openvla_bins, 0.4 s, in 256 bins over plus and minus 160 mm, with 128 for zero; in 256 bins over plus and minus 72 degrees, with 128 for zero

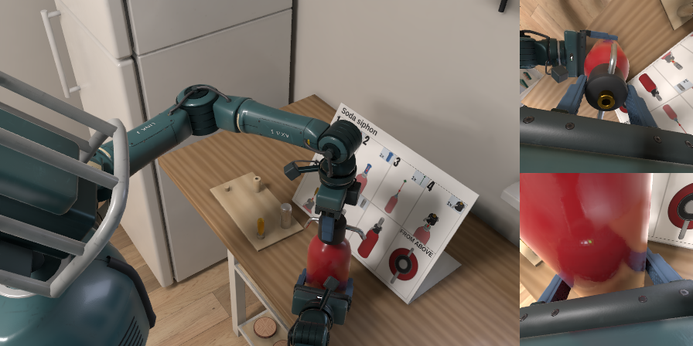R 151 239 1238, 26 -37 89, 96 17 -21, 91. L 144 101 1105, 2 75 66, 36 -62 70, 56. Base. Camera 1075, 0 -74 -67

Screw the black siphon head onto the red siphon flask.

128 128 128 128 128 128 185 128 128 128 128 129 128 157 128 128 128
